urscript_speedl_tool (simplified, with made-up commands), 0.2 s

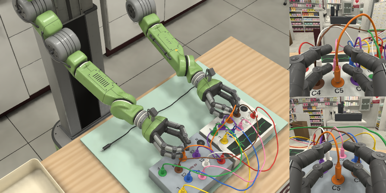R 108 964 646, 76 4 -65, -65 -1 -76, 17, tips 18 -17 146, 18 17 147, -18 16 147, -18 -17 147. L 283 966 799, 57 4 -82, -82 1 -57, 18, tips 18 17 147, 18 -17 147, -18 -16 147, -18 16 146. Base. Camera 1082, -1 75 67, 100 1 0

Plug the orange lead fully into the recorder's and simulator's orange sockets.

right: speedl(in_tool([0.001, -0.002, 0.001, -0.04, -0.04, 0.04]), a=5)
right: rq_move(239)
right: set_thumb([0.000, 0.026, -0.002])
right: set_index([0.000, -0.027, 0.002])
right: set_middle([0.000, -0.028, -0.001])
right: set_ring([0.000, 0.022, -0.002])
left: speedl(in_tool([0.007, 0.003, 0.001, 0.00, 0.03, -0.03]), a=5)
left: rq_move(243)
left: set_thumb([0.000, -0.030, 0.000])
left: set_index([0.000, 0.029, 0.000])
left: set_middle([0.000, 0.022, 0.000])
left: set_ring([0.000, -0.019, 0.005])
set_base([0.000, 0.000, 0.00])
